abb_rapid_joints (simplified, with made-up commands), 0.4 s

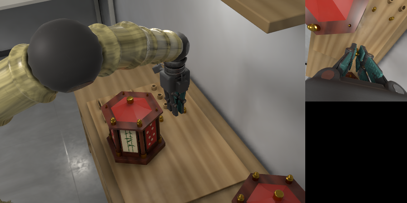R joints 132 36 30 96 -57 -60 -53, 789 -315 236, 0 -1 -100, 100 -7 0, 10. Torso joints 641. Base. Camera 274 -974 974, 41 64 -65, 81 -58 -5
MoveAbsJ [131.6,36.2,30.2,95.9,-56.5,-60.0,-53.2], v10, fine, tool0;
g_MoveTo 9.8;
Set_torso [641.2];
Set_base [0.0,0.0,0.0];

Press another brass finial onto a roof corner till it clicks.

MoveAbsJ [134.9,32.4,29.9,100.9,-53.9,-58.3,-42.4], v200, fine, tool0;
g_MoveTo 0.1;
